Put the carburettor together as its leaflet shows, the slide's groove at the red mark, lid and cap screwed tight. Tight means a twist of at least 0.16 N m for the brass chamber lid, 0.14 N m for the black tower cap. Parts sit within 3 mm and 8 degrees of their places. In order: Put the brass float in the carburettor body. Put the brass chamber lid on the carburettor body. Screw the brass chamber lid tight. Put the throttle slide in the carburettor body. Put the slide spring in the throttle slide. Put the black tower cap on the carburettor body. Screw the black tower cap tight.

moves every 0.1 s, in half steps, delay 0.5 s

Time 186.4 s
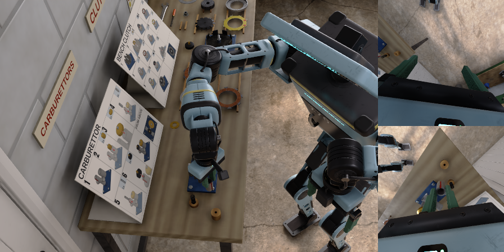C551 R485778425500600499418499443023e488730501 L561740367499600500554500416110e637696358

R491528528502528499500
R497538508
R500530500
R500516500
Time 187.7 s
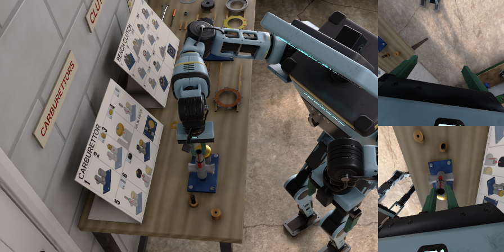C551 R479779444500600500400500502023e485727521 L561740367499600500554500416110e637696358

R500512500
R500512500
R500510500
R500510500
R500512500
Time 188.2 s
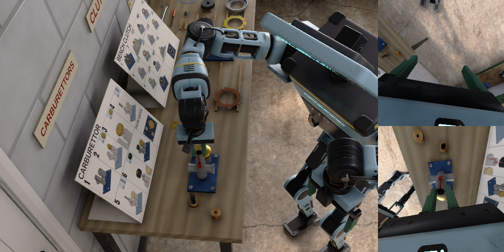C551 R479781444500600500400500502023e484728521 L561740367499600500554500416110e637696358

R500512500
R500510500
R500510500
R500512500
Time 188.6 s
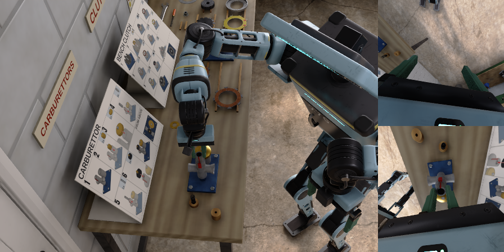C551 R479784444500600500400500502023e484729521 L561740367499600500554500416110e637696358

R500512500
R500512500
R500510500
R501508502
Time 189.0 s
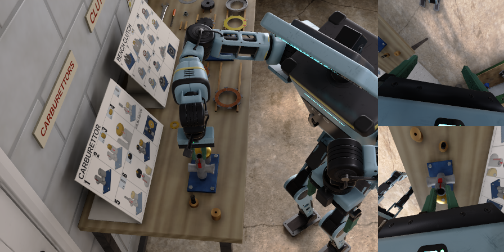C551 R479786444500600500400500502023e484730521 L561740367499600500554500416110e637696358

hold
R500500500
hold
hold
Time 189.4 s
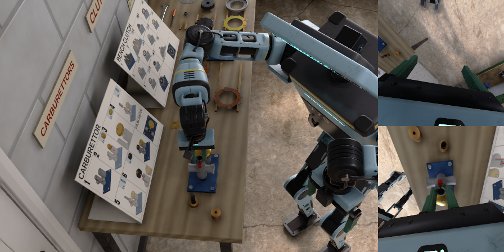C551 R479788444500600500400500502023e483731521 L561740367499600500554500416110e637696358

R500500500500500500510
R500500500500500500509
hold
hold
hold
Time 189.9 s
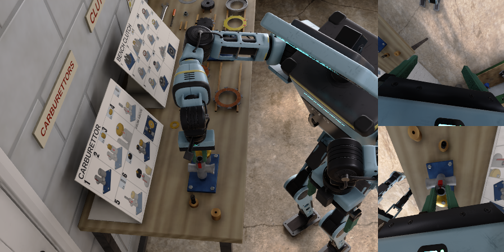C551 R479789444500600500400500502023e483731521 L561740367499600500554500416110e637696358

hold
hold
hold
hold
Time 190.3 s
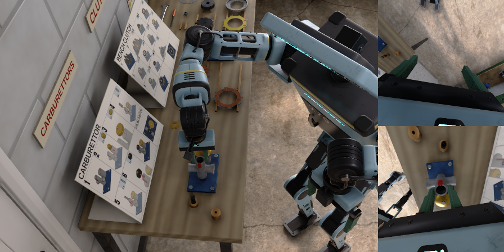C551 R479789444500600500400500502032e483731521 L561740367499600500554500416110e637696358

R498484495
R494472481
R484484455e507490453
R473508431500500500506e508504426
R471530421e511516416
R473544425e513528422
R478550442
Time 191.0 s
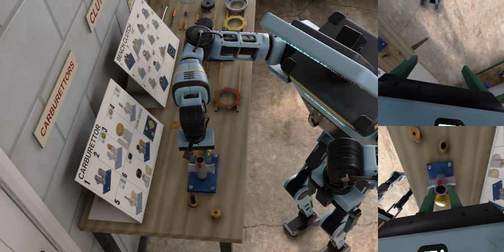C551 R479786442500600500400500502032e484730520 L561739367499600500554500416110e637696358

R485550461
R491548480
R495540489499500503500
R498528496
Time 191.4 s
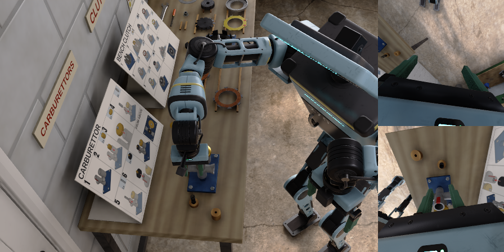C551 R473791426501600500400501502038e486733503 L561740367499600500554500416110e637696358

R500514500
R500506500
hold
R500502500
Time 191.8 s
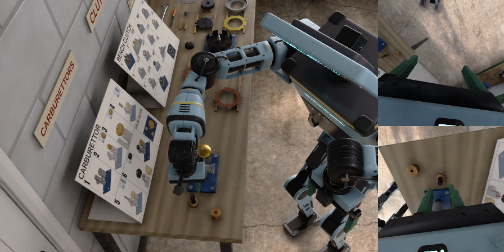C551 R470802420500600500400500502038e487739496 L561740367499600500554500416110e637696358

hold
hold
hold
R502512499
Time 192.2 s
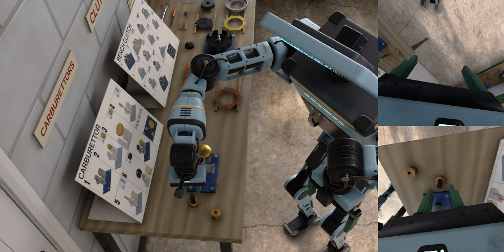C551 R470803420500600499400500502038e487740496 L561740367499600500554500416110e637696358

R504524498
R504530498
R501524497
R502514499
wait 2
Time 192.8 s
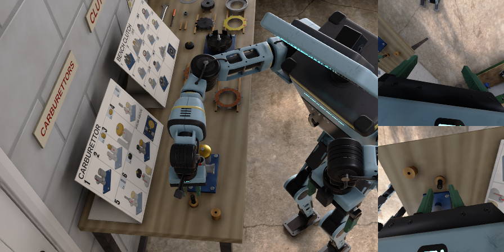C551 R471806420500600500400500502038e487742496 L561740367499600500554500416110e637696358

R500500500500500500462
hold
hold
hold
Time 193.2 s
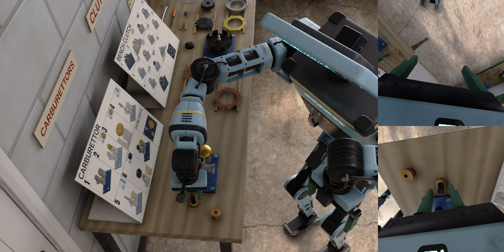C551 R471809420500600500400500502038e487743495 L561740367499600500554500416110e637696358

hold
hold
hold
hold
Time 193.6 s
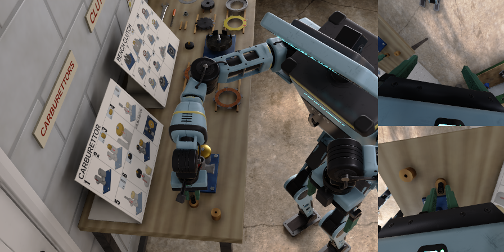C551 R471809420500600500400500502014e487743495 L561740367499600500554500416110e637696358

R500480500
R500456500
R501430506
R504416514
R510408526
R514412542
R518420555e497450556
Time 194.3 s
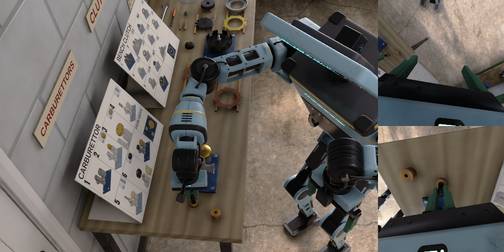C551 R471806420500600499400500502013e487741496 L561740367499600500554500416110e637696358

R521430565
R522444569
R521464567
R517490547
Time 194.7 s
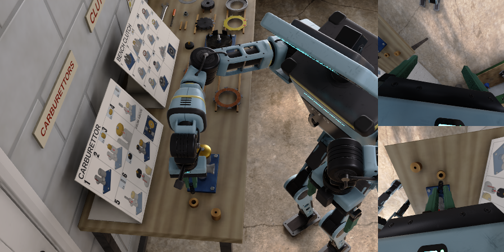C551 R473788424499600499400499502013e487732503 L561740367499600500554500416110e637696358

R510516528
R503522512
R501514502
R500506500
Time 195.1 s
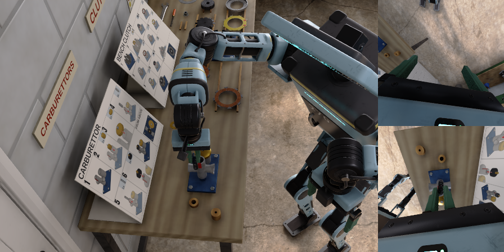C551 R477774439499600499400499502013e486724518 L561740367499600500554500416110e637695358

hold
hold
hold
hold
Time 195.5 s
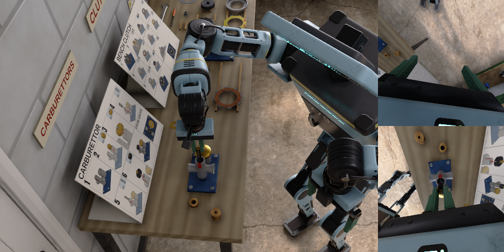C551 R479776444500600500400500502013e485725521 L561740367499600500554500416110e637695358

R500504500
R500508500
R500510500
R500512500
R500512500
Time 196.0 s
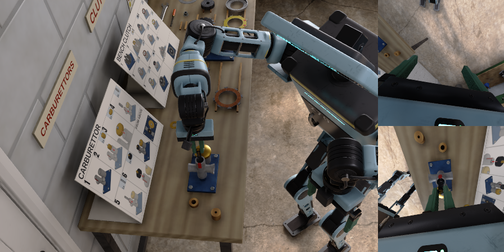C551 R479776444500600500400500502013e485726521 L561740367499600500554500416110e637695358

R500512500
R500512500
R501512502
R501510502
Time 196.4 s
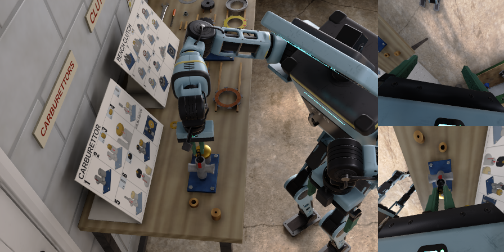C551 R479779444500600500400500502013e485727521 L561740367499600500554500416110e637695358

R500510500
R500512500
R500512500
R500512500
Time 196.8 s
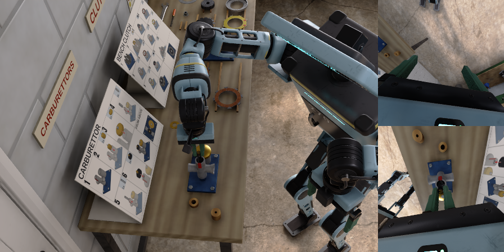C551 R479781444500600500400500502013e484728522 L561740367499600500554500416110e637695358

R500510500
R500510500
R500512500
R500512500
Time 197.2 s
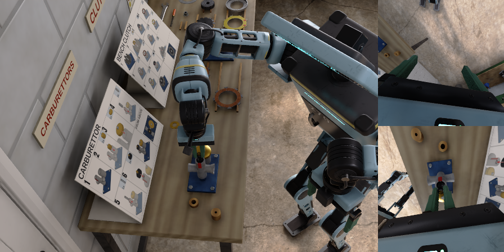C551 R479784444500600500400500502013e484729522 L561740367499600500554500416110e637695358

R500510500
R500510500
R500512500
R500510500
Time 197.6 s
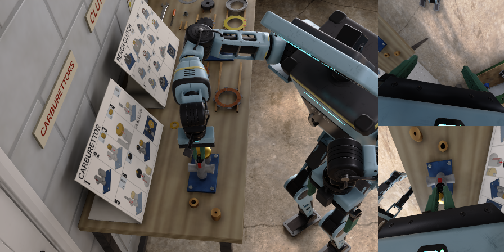C551 R479786444500600500400500502013e484730522 L561740367499600500554500416110e637695358

hold
hold
hold
R500500500500500500510
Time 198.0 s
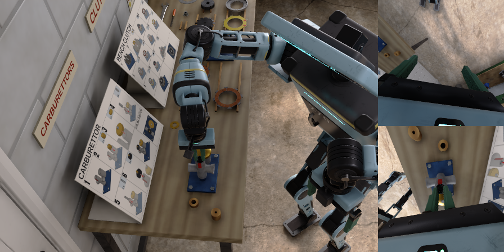C551 R479788444500600500400500502013e483731522 L561740367499600500554500416110e637695358

hold
hold
hold
hold
hold
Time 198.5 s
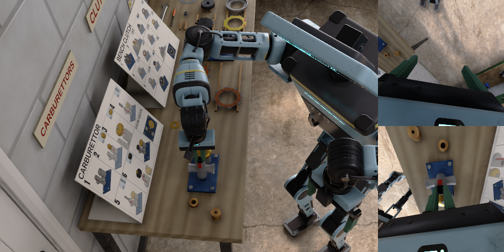C551 R479789444500600500400500502016e483732522 L561740367499600500554500416110e637695358

R500480509500498500500e504486509
R498464525500496500500e505478526
R498466558500492500500
R495478590500488500540
R494498608499486498540
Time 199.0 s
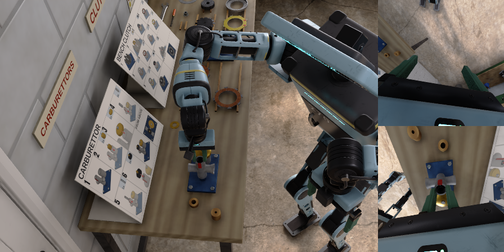C551 R479789444500600500400500502023e483732522 L561740367499600500554500416110e637695358

R494508608499484498540
R494512608502484499500
R495510610502484499500e530520601
R495510610500484500500
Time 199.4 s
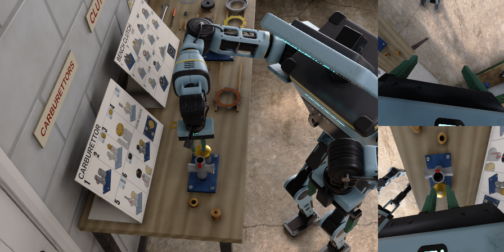C551 R478783459500600499400500495032e484729534 L561740367499600500554500416110e637696358

R495512610502484499500
R494512608502484499500
R494512608502484499500
R494512608502486499500
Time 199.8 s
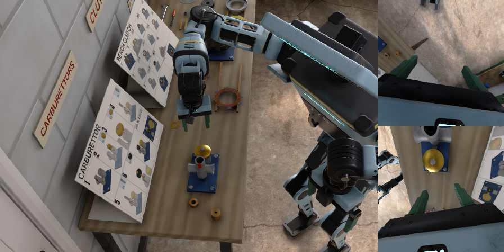C551 R477785483500600499402500482064e489734557 L561740367499600500554500416110e637696358

R495512610500486500500
R495512610500484500500
R495512610502484499500
R494512608502484499500
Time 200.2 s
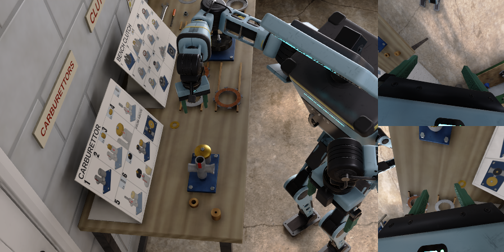C551 R476787504500600499404500472064e499742578 L561740367499600500554500416110e637696358

R494512608502484499500
R494512608502486499500e567538536
R492512609501486502500e561540528
R494512608500484500500e557520525
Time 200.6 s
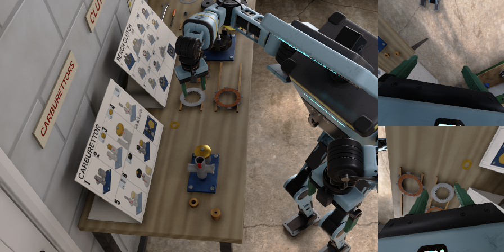C551 R474790528500600499408500461064e515752593 L561740367499600500554500416110e637696358

R495512610502484499500e557496525
R495510610502484499500e554480522 Le500500500
R495510610503484501500e549472517
R495510610503484501500
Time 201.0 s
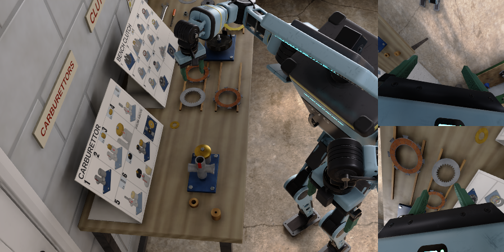C551 R473793552500600499413499450064e529760601 L561739367499600500554500416110e637696358

R494510608500484500500
R494512608500484500500
R494512608500484500500e510502502
R494514608502484499500e504502500
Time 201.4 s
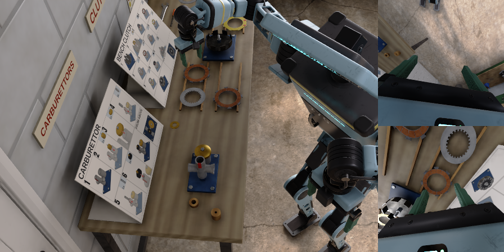C551 R472795576500600499420500440064e541757606 L561739367499600500554500416110e637696358

R495516605503484501500e496498500
R495522592501486502500e493502499
R494530575500490500500
R495536548502494499500
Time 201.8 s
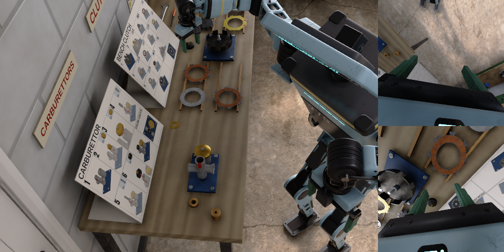C551 R470798604501600499429500430064e546756607 L561740367499600500554500416110e637696358

R495538524503496501500
R498528510
R499514503
R500506500500500500500
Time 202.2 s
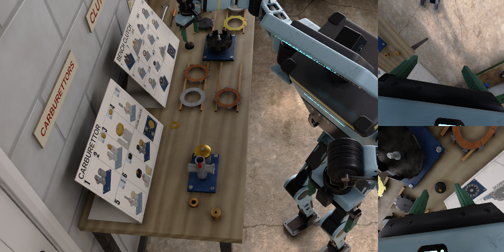C551 R469804622500600499435499424064e545756607 L561740367499600500554500416110e637697358

R499504498
hold
hold
hold
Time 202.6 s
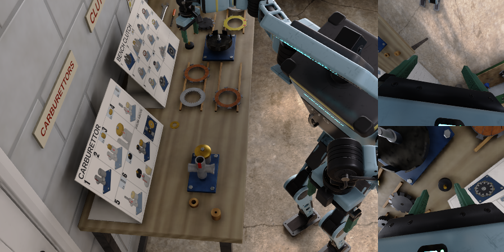C551 R469809625500600500436500423064e544756607 L561740367499600500554500416110e637696358

R490512498
R482526495
R485536496
R490540498
R496536500e493510499
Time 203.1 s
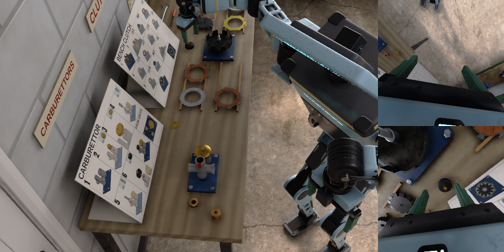C551 R469809624500600500436500423064e544756607 L561740367499600500554500416110e637696358

R499530498
R500518500
hold
hold
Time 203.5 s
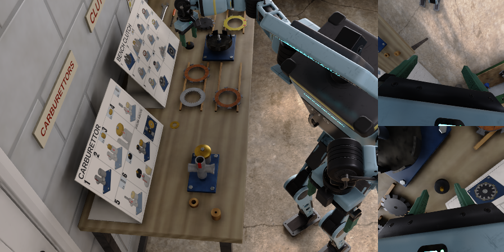C551 R466816624500600500436500423064e541757606 L561740367499600500554500416110e637696358

R500500500500500500460
R500500500500500500460
R500500500500500500460
R500500500500500500460
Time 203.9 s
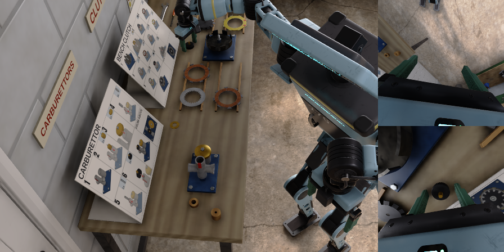C551 R466820624500600500436500423064e540758606 L561740367499600500554500416110e637696358

R500500500500500500490
R500500500500500500490
R500500500500500500490
hold
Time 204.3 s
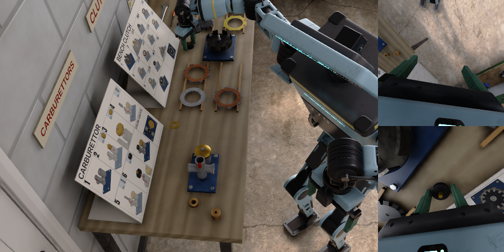C551 R466820624500600500436500423041e541758606 L561740367499600500554500416110e637696358

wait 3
R499480494500498500500
R501460482500496500500
R504452454500490500500
R505452428500482500500e520500504
R505460410500478500500e512506503
R506470401499476498500
R506476396499476498500
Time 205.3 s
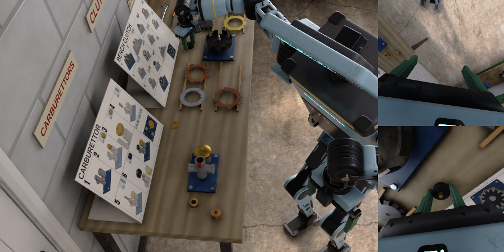C551 R466816622500600500438500422041e541757606 L561740367499600500554500416110e637696358

R508478396499474498500
R508478396497474499500e488502497
R508478396497476499500e478506495
R506478396498476501500
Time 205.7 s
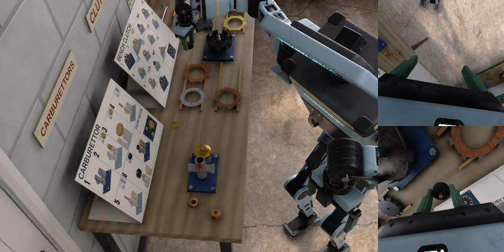C551 R467808606499600500448500414041e544757607 L561739367499600500554500416110e637696358

R506478396500474500500
R508480396499474498500
R506476396497476499500e450496481
R507476398497476499500
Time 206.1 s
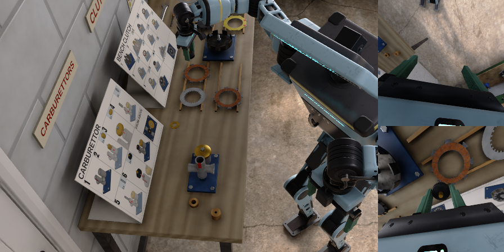C551 R469802581500600500468500405041e542757606 L561740367499600500554500416110e637696358

R507476398500474500500
R506476396500474500500
R509478397499476498500
R509478397497476499500
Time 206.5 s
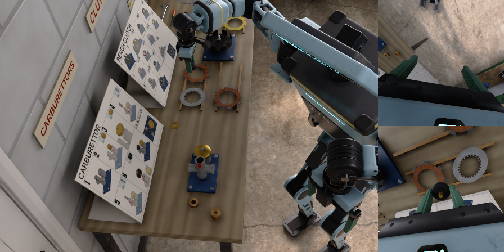C551 R470798561500600500484500401041e532755603 L561740367500600500554500416110e637696358

R507478398498476501500
R506478396500476500500
R506478396500474500500
R508478396498474501500e436476430
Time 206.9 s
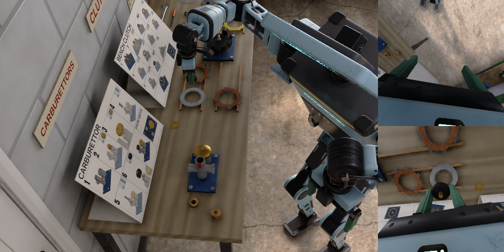C551 R472792536500600500505500400041e519752596 L561740367499600500554500416110e637696358

R507476398498476501500e442472425
R507476398500476500500e445474422
R509478397499476498500e450478413
R509478397498474501500e457480414
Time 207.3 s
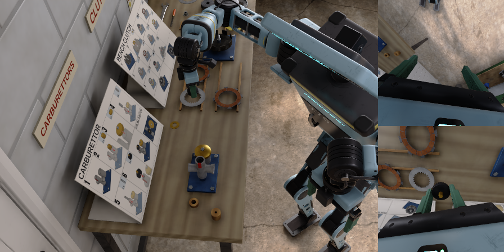C551 R474787513500600500524500403041e503748583 L561740367499600500554500416110e637696358

R507478398498474501500e463478409
R507478398500476500500e469478407
R509476397500476500500
R509478397500476500500
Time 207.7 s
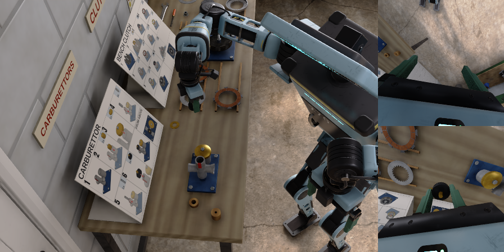C551 R476783493500600500540500408041e491743565 L561740367500600500554500416110e637696358

R508480400498476501500
R507492409498478501500
R507506422498480501500
R502520446498486501500
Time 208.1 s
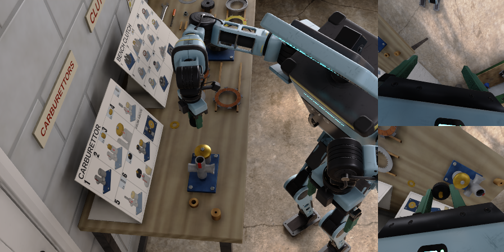C551 R477778471500600500557500418041e484738543 L561740367499600500554500416110e637696358

R500530471500494500500
R500524491500498500500
R501514497
R500506500
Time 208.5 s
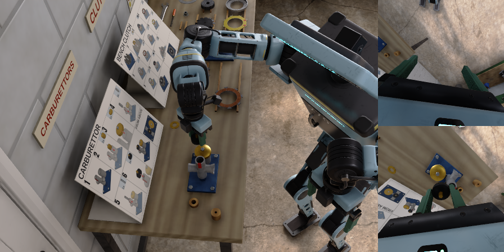C551 R479775448500600500571500430041e482736524 L561740367499600500554500416110e637696358

Re501496502
hold
R500500500
hold
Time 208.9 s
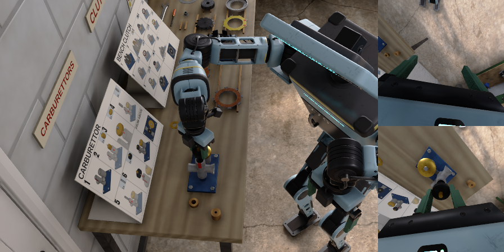C551 R479780444500600500574500432041e482738520 L561740367499600500554500416110e637696358

hold
hold
R500508500500498500500
R501520502500494500500
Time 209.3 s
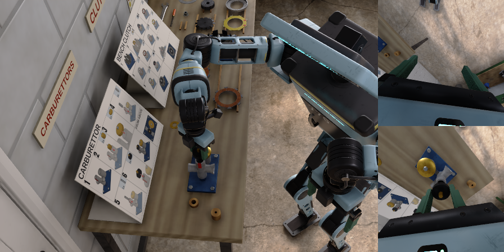C551 R479780444500600500574500432041e482738520 L561740367499600500554500416110e637696358

R501530502500492500500
R500530500500490500500
R500526500500492500500
R500520500500494500500
R500512500500486500500
